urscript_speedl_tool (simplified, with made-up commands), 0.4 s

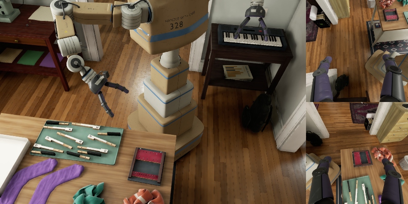R -143 795 688, 70 66 -29, -34 -5 -94, 126, tips 0 -74 146, 0 74 147. L 500 718 1056, -7 82 -57, -98 5 19, 126, tips 0 75 146, 0 -74 147. Base. Camera 1149, 0 76 65, 100 0 0

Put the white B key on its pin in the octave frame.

right: speedl(in_tool([0.000, 0.000, 0.000, 0.00, 0.00, 0.00]), a=5)
right: rq_move(128)
right: set_thumb([0.000, 0.065, 0.016])
right: set_index([0.000, -0.114, 0.010])
left: speedl(in_tool([0.000, 0.002, 0.001, 0.00, 0.00, 0.00]), a=5)
left: rq_move(0)
left: set_thumb([0.000, 0.000, 0.000])
left: set_index([0.000, 0.000, 0.000])
set_base([0.000, 0.000, 0.000])
